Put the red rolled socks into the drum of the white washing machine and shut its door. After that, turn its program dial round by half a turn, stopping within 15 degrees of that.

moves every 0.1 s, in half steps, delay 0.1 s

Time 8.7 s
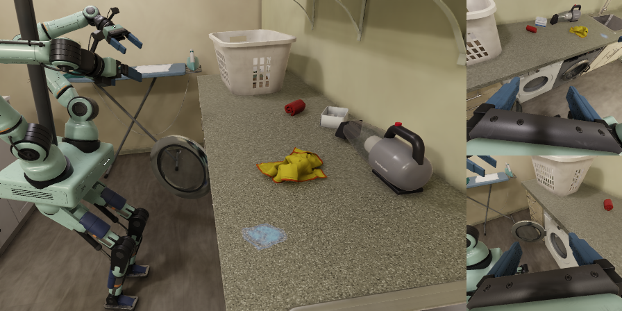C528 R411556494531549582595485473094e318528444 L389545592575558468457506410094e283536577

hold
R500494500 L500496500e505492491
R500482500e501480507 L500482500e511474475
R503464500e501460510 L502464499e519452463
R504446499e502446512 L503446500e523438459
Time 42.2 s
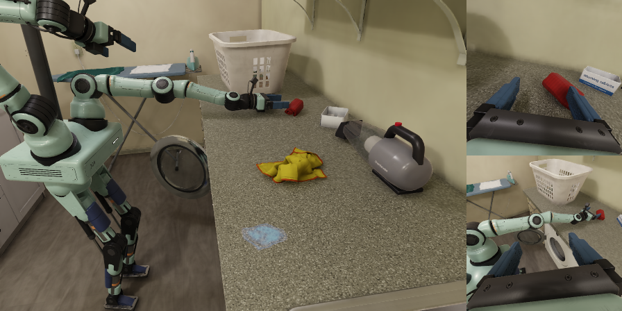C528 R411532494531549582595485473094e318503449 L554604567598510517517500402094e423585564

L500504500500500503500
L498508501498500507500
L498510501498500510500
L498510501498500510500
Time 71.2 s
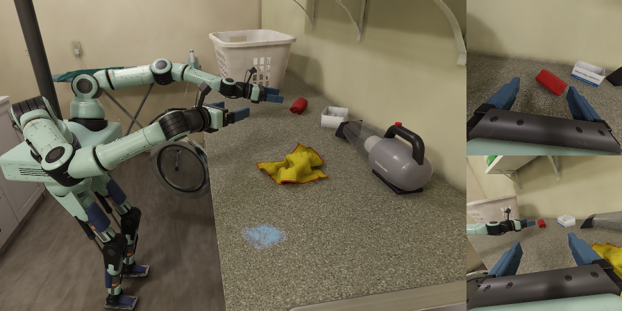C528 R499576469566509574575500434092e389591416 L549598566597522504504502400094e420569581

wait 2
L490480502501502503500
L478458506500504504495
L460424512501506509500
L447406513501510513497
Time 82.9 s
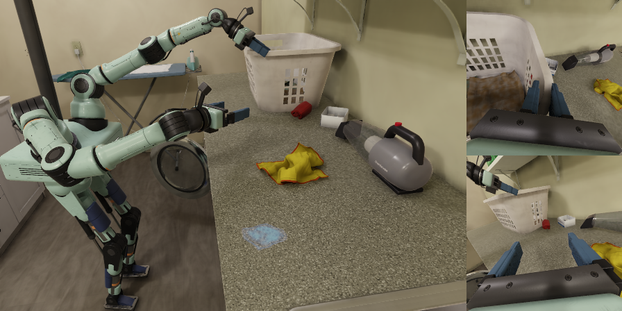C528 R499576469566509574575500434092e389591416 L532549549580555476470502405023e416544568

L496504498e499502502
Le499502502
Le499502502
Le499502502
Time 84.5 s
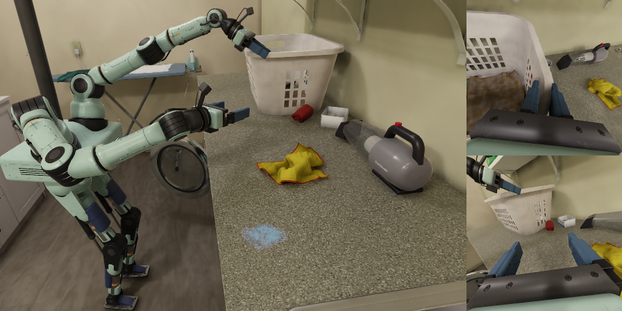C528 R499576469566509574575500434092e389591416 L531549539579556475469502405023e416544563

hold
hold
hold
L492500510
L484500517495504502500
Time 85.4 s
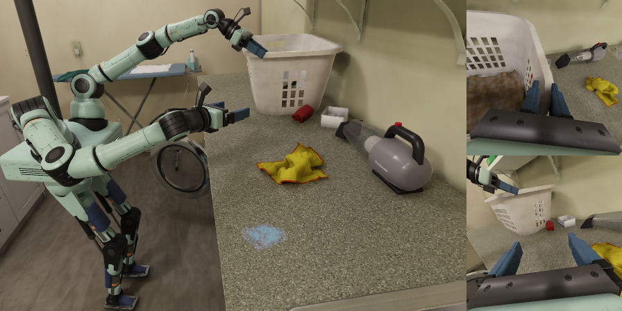C528 R499576469566509574575500434092e389591416 L527549541579555473467500406023e411537577

L493502480
L501502477
L507502477
L511502479
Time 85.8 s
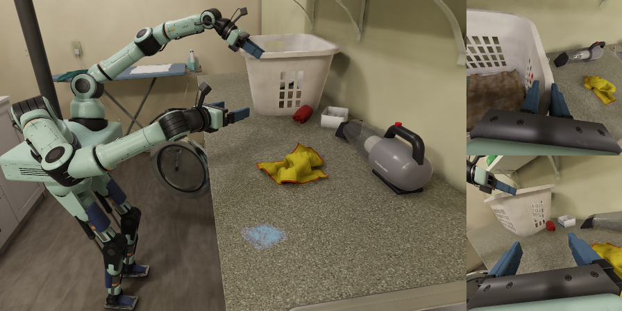C528 R499576469566509574575500434092e389591416 L526549539579556473468500405023e411537576

L517502481
L518502482
L517502481
L515502480
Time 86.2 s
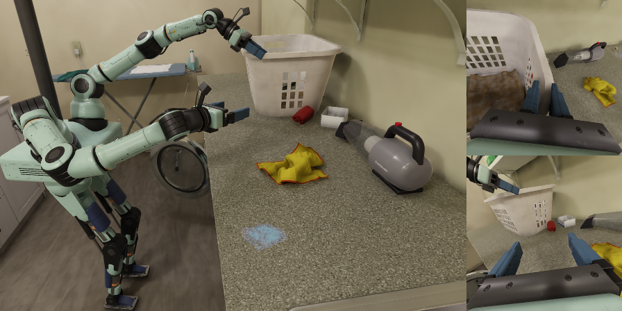C528 R499576469566509574575500434092e389591416 L529549536579556474469500405023e414540568

L510502480
L507502479
L503502482
hold
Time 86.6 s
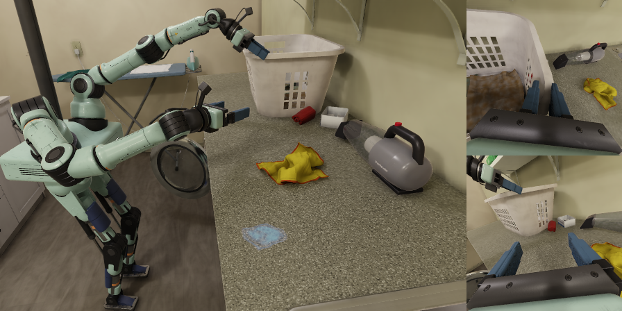C528 R499576469566509574575500434092e389591416 L530549534579556475469501405023e416543562

hold
hold
hold
hold
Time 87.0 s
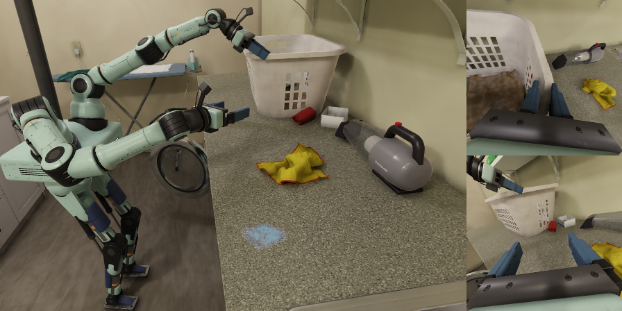C528 R499576469566509574575500434092e389591416 L530549533579556474469501405023e416543561

R484492491500502500500 L497502486
R464482483500504500500 L495502474
R439470470500508500500 L494502463498506499500
R425464467500510500500 L490502457
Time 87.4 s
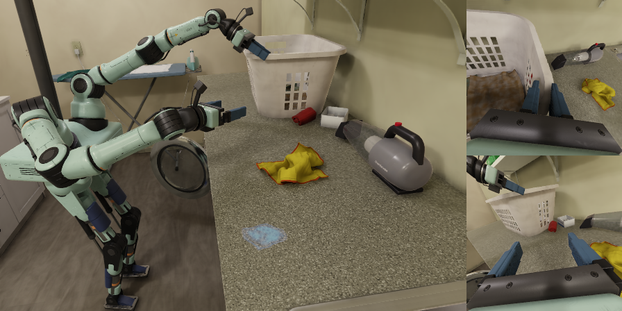C528 R496574467567509573574500432092e386590414 L530549531579556474468501405023e416543561

R416460463500512500500 L490502457
R414460462498512499500 L489502459
R414460462500512500500 L489502459497506501500
R415458460500512500500 L485502457
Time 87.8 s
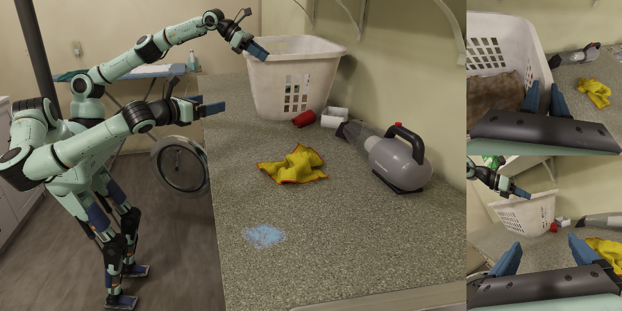C528 R481567461573509568568500427092e371585403 L529549524579556474467501405023e415542560

R414458462501512498500 L483502458498508499500
R414458462501512498500 L481502462
R414460462500512500500e397458481 L480502464497508501500
R418460462500512500500e403462488 L483502467
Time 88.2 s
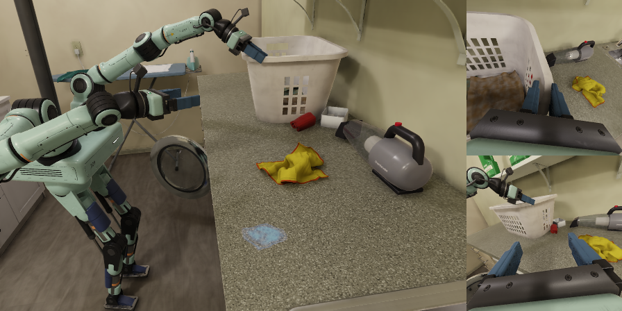C528 R463558453579509561561500421092e349576396 L526549517578555471465501406023e414539562

R429466468500508500500e418470494 L487502475
R445472475500506500500e438484498
R469486485500504500500e463492500
Re485498500
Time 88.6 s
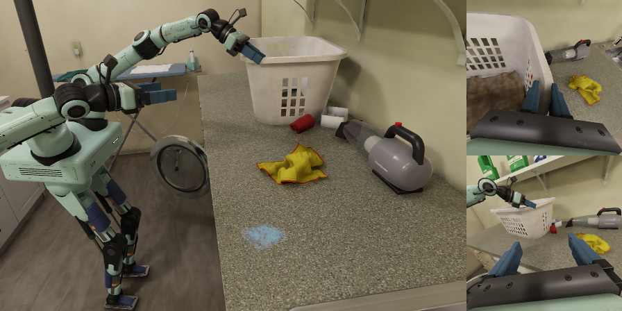C528 R452553448582509557557500418092e336572395 L524549514578555470464501407023e413538562

hold
hold
L501502498
hold
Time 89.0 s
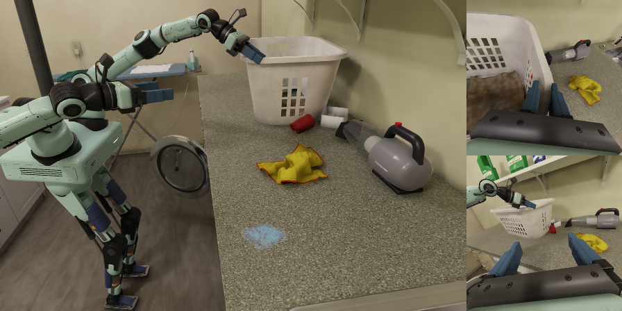C528 R452553448582509557557499418092e336572395 L524549514578555470464501407023e413537562

hold
L492502488499504502500
L483502478499506502500
L475502466499508502500
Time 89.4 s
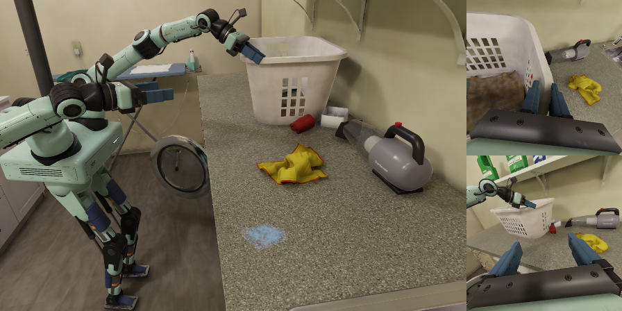C528 R452553448582509557557499418092e336572395 L524549514578555470464501407023e413537562

L469502459499508502500
L469502459498508504500
L468502463498508504500
L467502465498510504500
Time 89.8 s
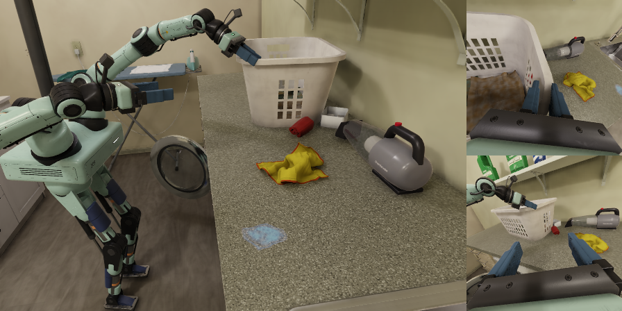C528 R452553448582509557557499418092e336572395 L519549508577556468460502408023e412535564

L464502466499510502500
L462502467499512502500
L463502469497512501500
L464502472497512501500
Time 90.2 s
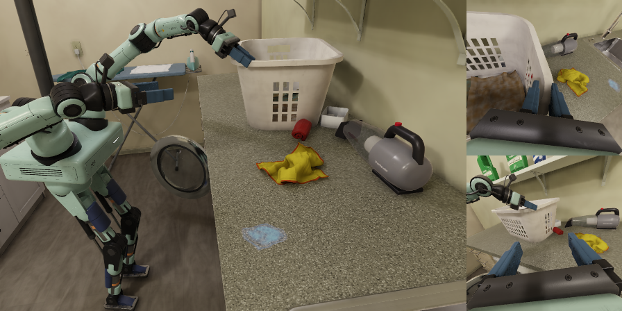C528 R452553448582509557557499418092e336572395 L512549502575556464455502411023e409531567

L469502476497510503500
L478502480
hold
hold
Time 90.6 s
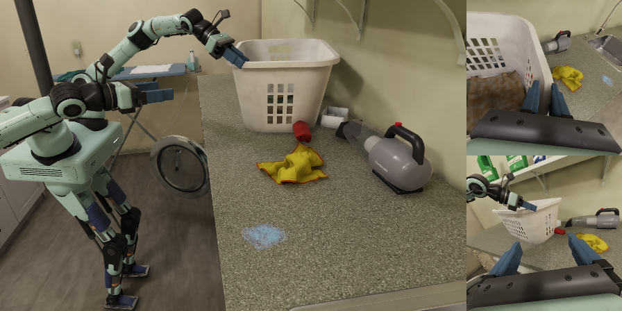C528 R452553448582509557557499418092e336572395 L508549499573556461452502412023e408529568

hold
hold
L489502495499508502500
L480502492499512502500
L468502489497516501500
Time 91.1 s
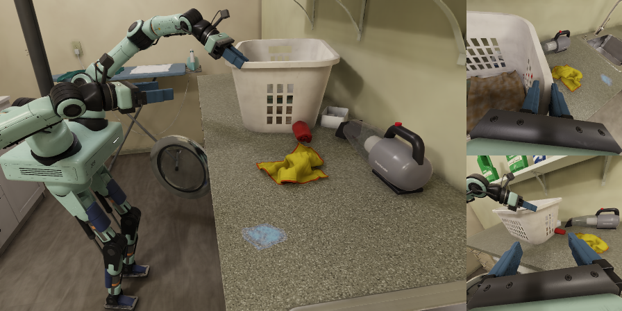C528 R452553448582509557557499418092e336572395 L507549499573556461451502413023e407528569

L462502488497518501500
L456502486497518503500
L454502485497518503500
L455502483497518503500
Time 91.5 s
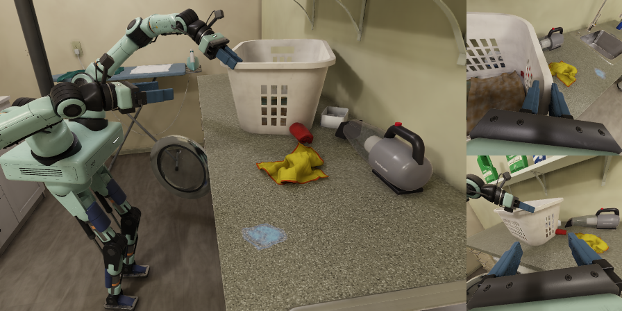C528 R452553448582509557557499418092e336572395 L502549498570556456445502416023e405527573

L455502483497518503500
L456502482498516504500
L456502482498514504500
L458502481497514503500
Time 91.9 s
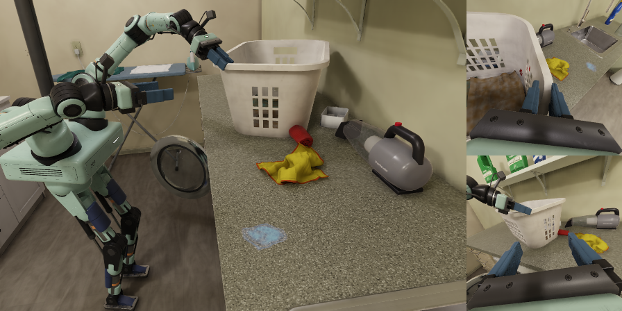C528 R452553448582509557557499418092e336572395 L493549495566556449438502422023e402524578

L462502482497512503500
L475502487497510501500
hold
hold
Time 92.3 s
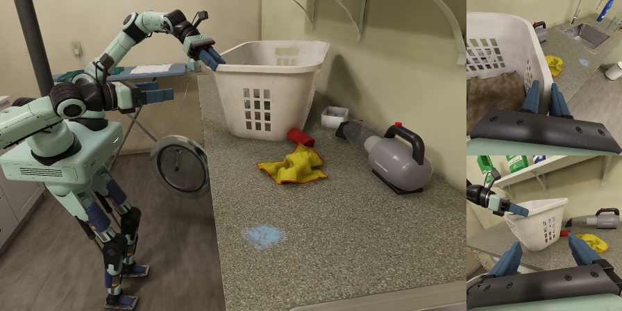C528 R452553448582509557557499418092e336572395 L488549493563556446434502425023e400522580

hold
L501502498
R500500500
R501500498 L501502498498502504500
R504504495500506500500 L503502503498498504500
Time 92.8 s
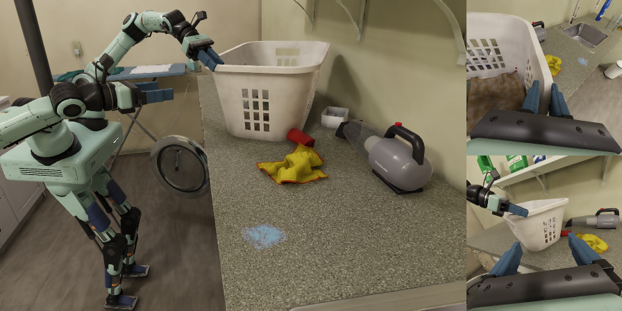C528 R452553448582509557557499418092e336572395 L487549493563556446434502425023e400522580

R509510489500512500500 L507502509496494505500
R512516486502516501500 L514502508496488505500
R513518484502518501500 L523502501498486504500
R513518484500518500500 L532502491501484503500
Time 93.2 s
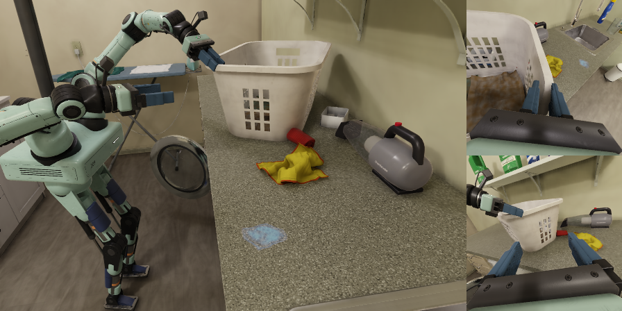C528 R454555446586509550550500413092e333566396 L489549493565556448437500422023e400522579

R514518482500520500500 L535502484499482502500
R514518482500520500500 L537502483499480502500
R514518482500520500500 L535502482500480500500
R513518484500518500500 L536502480500480500500
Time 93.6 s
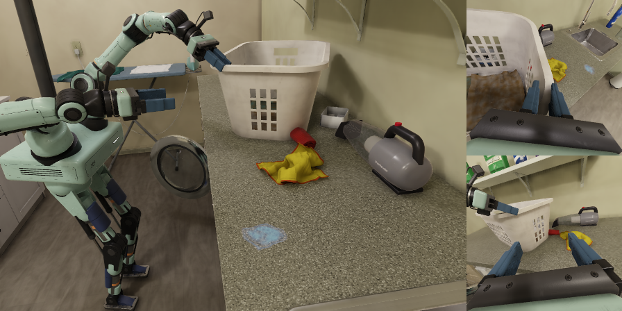C528 R456558442592509539539500408092e330553399 L495549490569556454444500417023e403524571

R511516485500516500500 L536502480500480500500
R506510490 L538502477500482500500
L537502474502484501500
L532502470502486501500
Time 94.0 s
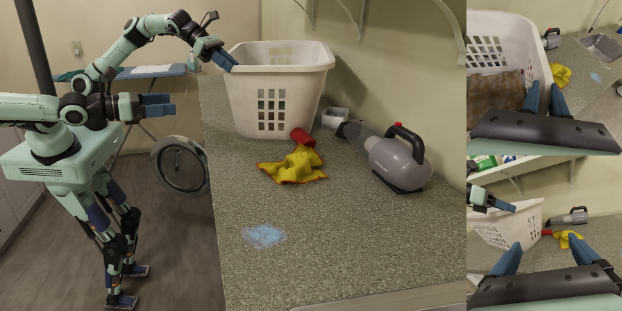C528 R458560441594508532532500405092e331543403 L501549486573556460452500412023e406527562

L525502465
L512502460
L499502456
L484502455498506499500
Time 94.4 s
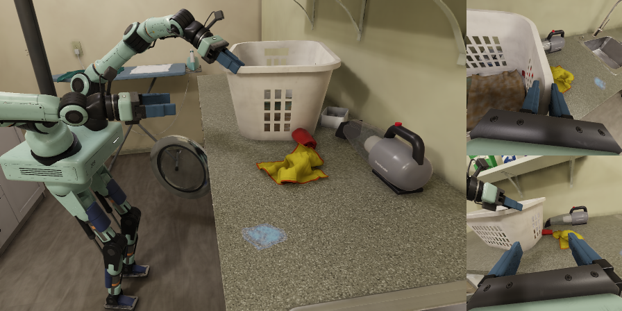C528 R458560441594509532532500405092e331543403 L504549480575557465457501410023e408530552

L471502455497510501500
L462502461497512501500
L458502465497512501500
L458502470497512501500
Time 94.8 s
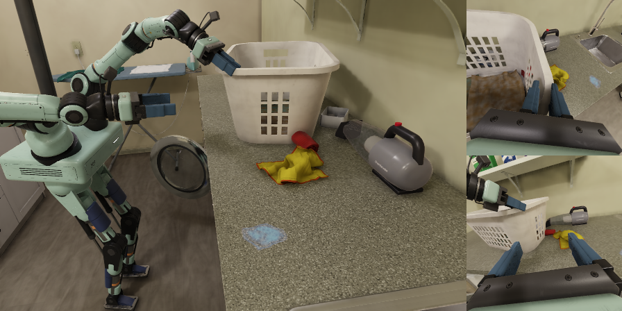C528 R458560441594509532532500405092e331543403 L500549475574556462454501411023e407530551

L463502474497512501500
L473502480
hold
hold
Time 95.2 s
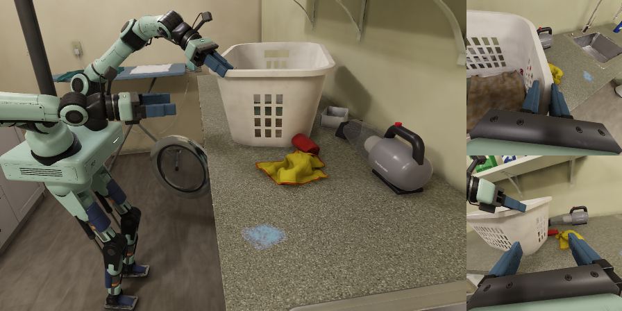C528 R458560441594509532532500405092e331543403 L495549472572556459450501413023e406527553

hold
L498502495499502502500
hold
hold
hold
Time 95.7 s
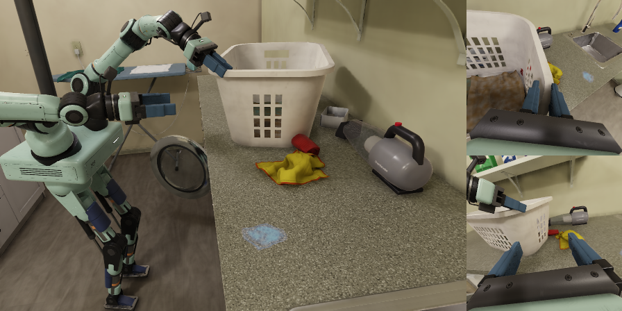C528 R458560441594509532532500405092e331543403 L495549471572556459450501414023e406527553

R502510484500498500500 L491504507
R503518467501494498500 L483504515498502499500
R506530444503492497500 L475504518498502495500
R507538431503488497500e510706461 L472502515498498490500
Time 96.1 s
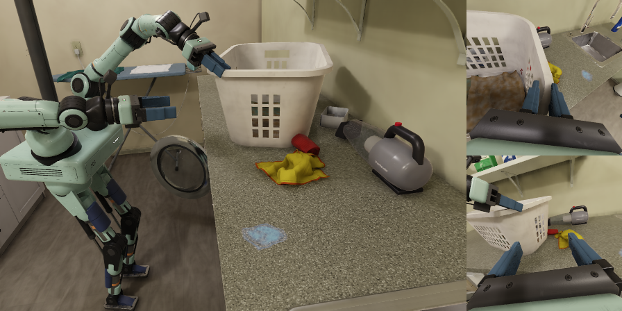C528 R458562437594508534534500406092e331549400 L493549472572555457449501414023e405526555

R508546423502488496500 L469502511497496486500
R507550421502486496500 L468504509497496486500
R507550421502486496500 L467504506497496486500
R507550421503484497500 L468506504497494486500
